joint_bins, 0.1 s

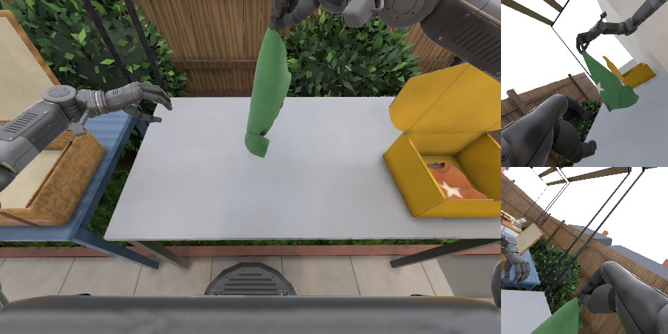R joints 99 48 -78 104 84 -29 15, 538 -49 467, 41 49 -77, 49 59 64, 0, tips 12 44 124, 21 47 124, 2 50 126, -13 47 122, -28 49 110. L joints 59 56 -60 68 153 -62 -89, 547 267 231, 23 -63 -74, -26 70 -67, 42, tips 15 -18 124, 21 -75 126, 4 -75 125, -12 -75 122, -27 -77 110. Torso joints 331. Base. Head 0 54. Camera 73 1 631, 57 0 -82, 0 -100 0

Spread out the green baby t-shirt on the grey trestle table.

128 128 128 128 128 128 128 0 128 128 128 128 128 128 128 128 128 128 128 128 128 128 128 128 128 128 128 128 128 128 111 128 128 128 128 128 128 128 128 128 128 128 128 128 128 128 128 128 128 128 128 128
